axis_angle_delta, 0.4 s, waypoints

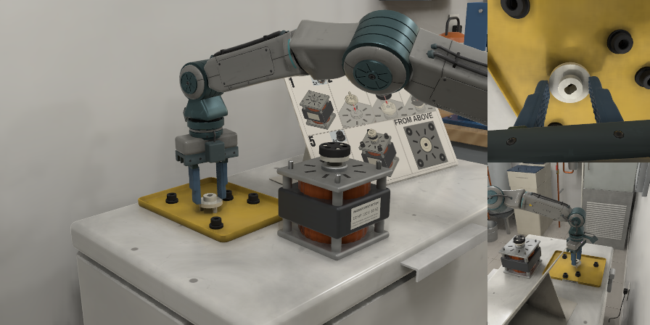R 716 212 38, 0 -1 -100, -29 -96 1, 43. Camera -85 934 423, 67 -68 -29, -72 -69 -2

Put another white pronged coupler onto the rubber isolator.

position: 0.0 0.0 0.0; rotation: 0.40 -0.82 -0.40 0.1; gripper: 1.7
